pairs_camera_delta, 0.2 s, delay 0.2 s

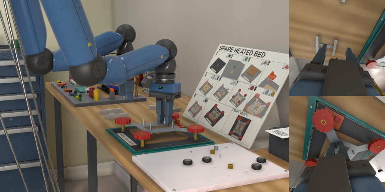R 66 75 1439, 0 98 20, 83 11 -54, 19. L -69 -4 1642, 0 98 21, 37 20 -91, 64. Base. Camera 405, 0 -98 -20

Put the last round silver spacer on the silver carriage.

R: position x=+1 y=-5 z=-1 grip=+6 | L: position x=+0 y=+0 z=+0 | base forward=+0 left=+0 turn_left=+0.0
